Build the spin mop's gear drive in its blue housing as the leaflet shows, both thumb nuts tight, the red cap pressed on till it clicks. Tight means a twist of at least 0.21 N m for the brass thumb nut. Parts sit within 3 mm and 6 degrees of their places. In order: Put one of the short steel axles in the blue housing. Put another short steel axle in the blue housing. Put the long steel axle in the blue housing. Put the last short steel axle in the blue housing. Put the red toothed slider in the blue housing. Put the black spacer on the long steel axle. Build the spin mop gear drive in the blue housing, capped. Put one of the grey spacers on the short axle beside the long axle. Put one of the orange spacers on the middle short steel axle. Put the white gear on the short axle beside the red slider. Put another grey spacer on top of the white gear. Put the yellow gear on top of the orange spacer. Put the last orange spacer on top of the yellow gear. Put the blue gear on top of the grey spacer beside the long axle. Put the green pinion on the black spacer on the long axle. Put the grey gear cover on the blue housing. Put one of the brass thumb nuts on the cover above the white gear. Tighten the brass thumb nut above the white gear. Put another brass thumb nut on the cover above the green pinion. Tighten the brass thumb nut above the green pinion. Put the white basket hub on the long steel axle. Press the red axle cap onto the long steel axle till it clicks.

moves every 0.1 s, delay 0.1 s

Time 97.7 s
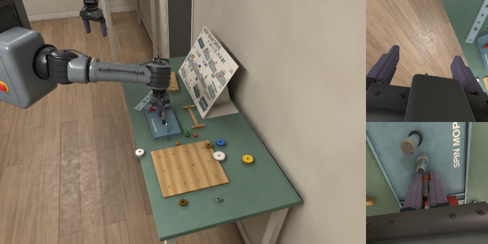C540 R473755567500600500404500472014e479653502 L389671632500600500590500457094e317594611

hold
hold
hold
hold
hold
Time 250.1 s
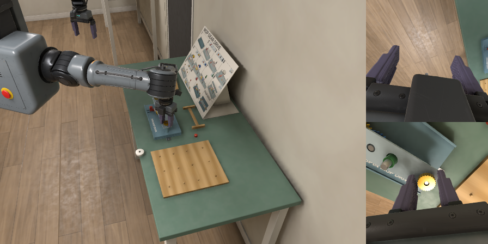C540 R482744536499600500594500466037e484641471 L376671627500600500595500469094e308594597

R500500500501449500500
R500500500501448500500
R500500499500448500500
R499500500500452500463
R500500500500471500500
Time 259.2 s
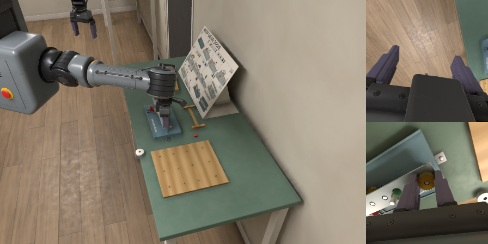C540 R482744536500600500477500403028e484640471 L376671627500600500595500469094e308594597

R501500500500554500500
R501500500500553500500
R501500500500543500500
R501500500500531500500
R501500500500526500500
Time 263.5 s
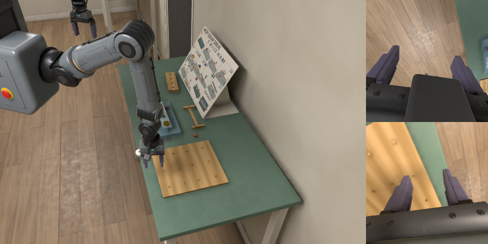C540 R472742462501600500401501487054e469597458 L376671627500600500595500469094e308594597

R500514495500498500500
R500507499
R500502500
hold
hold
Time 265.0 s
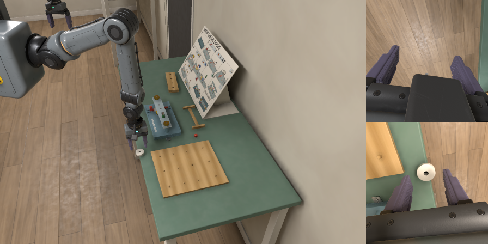C540 R450747501501600500404500472054e451601498 L334671655500600500598500482094e271594615

hold
hold
hold
hold
hold
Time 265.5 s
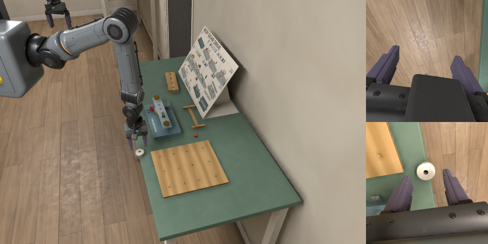C540 R451747500501600500404501472054e451601498 L335671654500600500598500482094e272594615

R501510503
R501521505
R501526504
R501525502
R500518501
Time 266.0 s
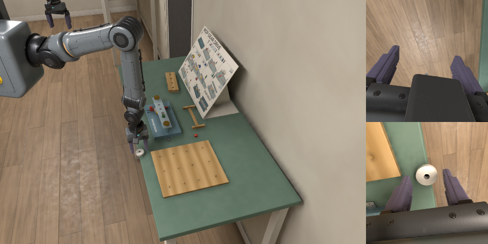C540 R452757502500600500404500472054e456611499 L335671654500600500598500482094e272594615

R500509500
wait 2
R500500500500500500460
R500500500500500500460
R500500500500500500460
hold
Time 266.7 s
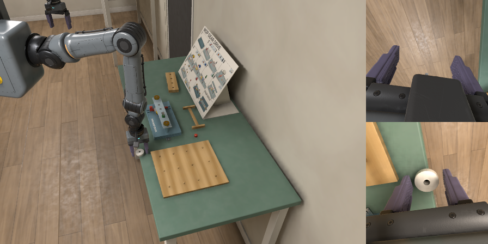C540 R452759502501600500404501472054e457614499 L335671654500600500598500482094e272594615

hold
R500500500500500500460
hold
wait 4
R500490501
R502478503
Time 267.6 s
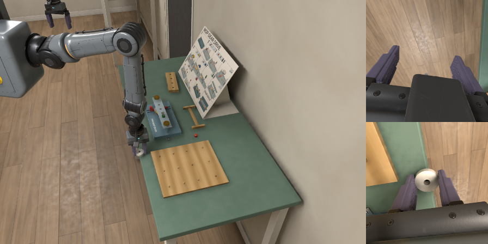C540 R452758502501600500404501472038e456612499 L335671654500600500598500482094e272594615

R507468511
R512463522
R518469534
R522479541
R523484544
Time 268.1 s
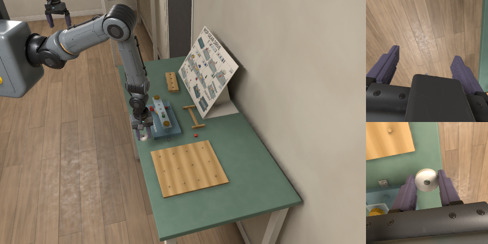C540 R459741516501600500404501472038e450598499 L335671654500600500598500482094e272594615

R524485545
R524486546
R524486545
R523486544
R522488541
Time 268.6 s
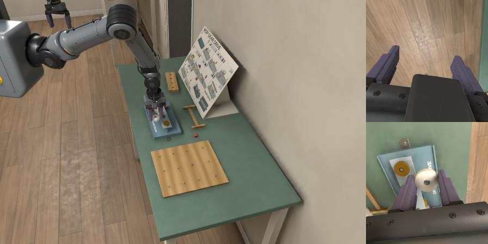C540 R472733541501600500404500472038e452601503 L335671654500600500598500482094e272594615

R517495532
R511502521
R505506511
R502505504
hold
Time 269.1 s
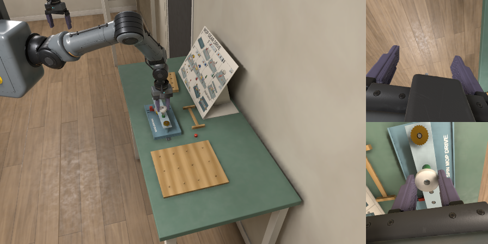C540 R478733552501600500404500472038e456607506 L335671654500600500598500482094e272594615

R500501499
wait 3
R500500500500500500509
R499502500
R499503500
R500504500
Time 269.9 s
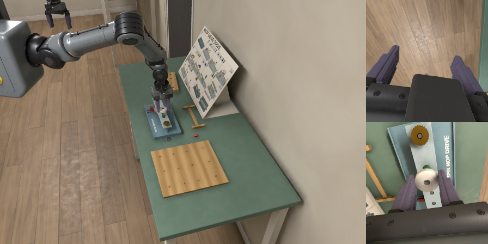C540 R478734551501600500404501472038e456608506 L335671654500600500598500482094e272594615

R500505500
R500505500
R500505500500500500509
R500505500
R500505500
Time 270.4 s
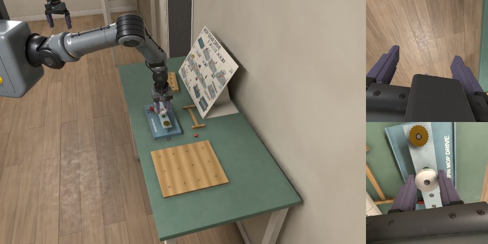C540 R477737551501600500404501472039e457610507 L335671654500600500598500482094e272594615

R500505500
R500504500
R500504500
R500505500
R500505500
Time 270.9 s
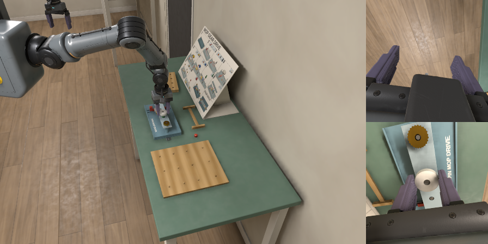C540 R478739551501600500404501472040e458612507 L335671654500600500598500482094e272594615

R499506500
R500505501
R500504501
hold
hold
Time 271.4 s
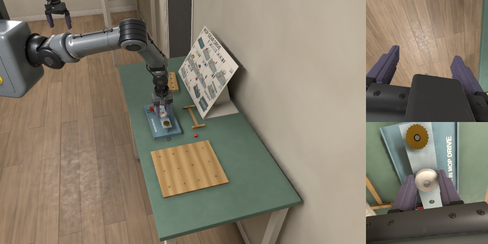C540 R478742552501600500404501472039e458614508 L335671654500600500598500482094e272594615

R500501500500500500510
hold
hold
hold
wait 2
R501494500
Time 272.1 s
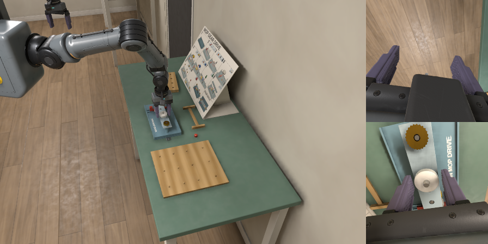C540 R477742552501600500404500472049e459614508 L335671654500600500598500482094e272594615

R500485500
R503474498500500500482
R508463496
R520467491
R533484484
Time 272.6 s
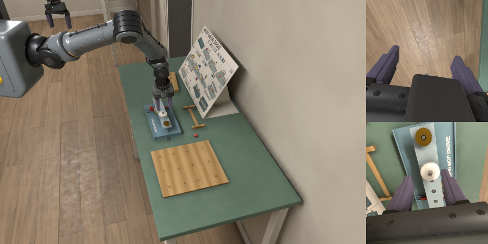C540 R482728550501600500404501472038e454603505 L335671654500600500598500482094e272594615

R541502480
R542514479
R541520480
R541522480
R540523481
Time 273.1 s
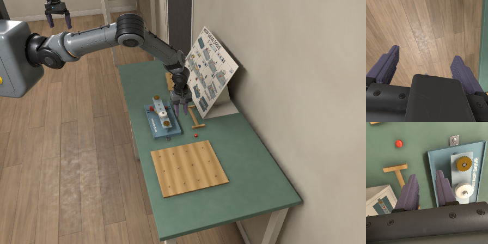C540 R505734539500600500404500472031e458613507 L335671654500600500598500482094e272594615

R537524482
R529524486
R516524492
R507519497
R502511500
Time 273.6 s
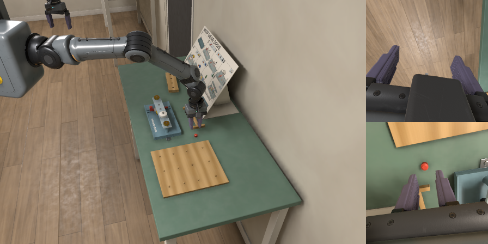C540 R518747532500600500404500472031e462629510 L335671654500600500598500482094e272594615

R501504501
hold
hold
R500500500
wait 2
R501510500
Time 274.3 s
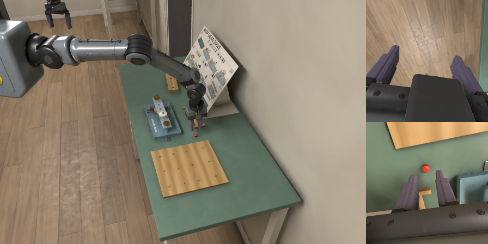C540 R518748532501600500404500472031e462630510 L335671654500600500598500482094e272594615

R502521500
R501526500
R501525501
R501518500
R500509500
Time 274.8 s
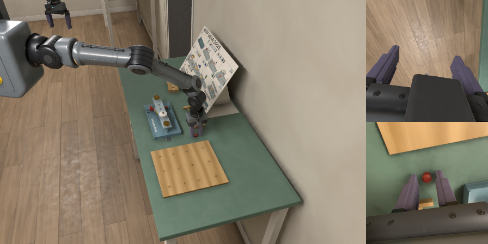C540 R519760532500600500404500472031e462642511 L335671654500600500598500482094e272594615

hold
hold
R500500500500500500469
hold
hold
hold
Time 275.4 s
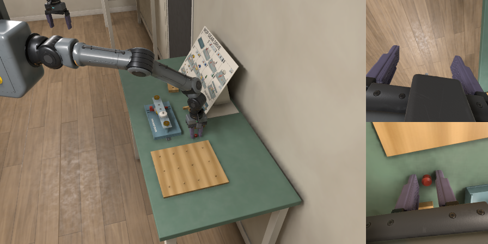C540 R519760533500600500404500472021e462643511 L335671654500600500598500482094e272594615

hold
hold
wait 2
R500489500
R497478502
R488467506
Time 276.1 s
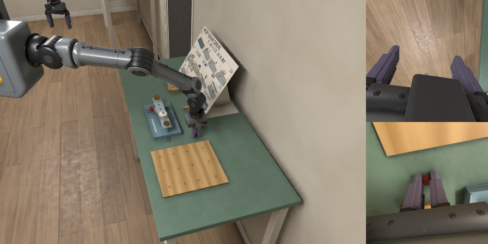C540 R519757533501600500404501472016e462637511 L335671654500600500598500482094e272594615

R475463511500500500500
R464468516
R457475519
R454479520
R454480521
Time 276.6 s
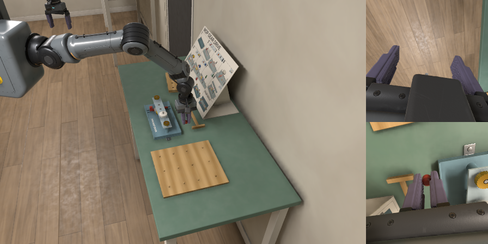C540 R501740541501600500404501472016e458613508 L335671654500600500598500482094e272594615

R455481521
R457482521e493482500
R466492516
R478502510
R488506505
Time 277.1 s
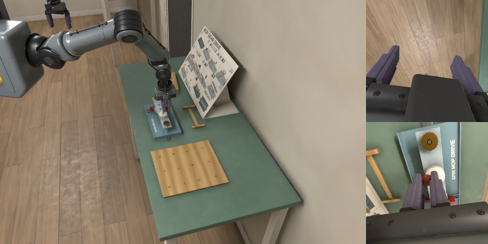C540 R479733550501600500404501472016e456606507 L335671654500600500598500482094e272594615

R496505502
hold
R501501500
hold
hold
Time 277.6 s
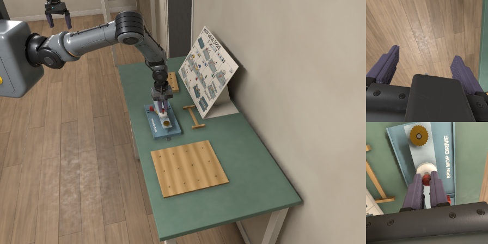C540 R478735551501600500404501472016e456607507 L335671654500600500598500482094e272594615

hold
R500501500
R500502500
R500503500
R500504500
R500505500
R500505500
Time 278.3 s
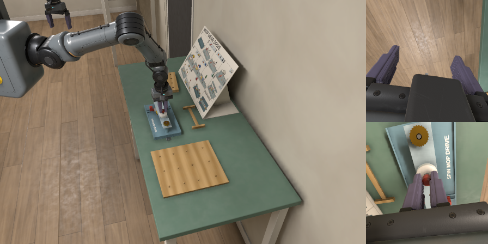C540 R478736551501600500404501472016e457609508 L335671654500600500598500482094e272594615

R500505500
R500505500
R500505500
hold
hold
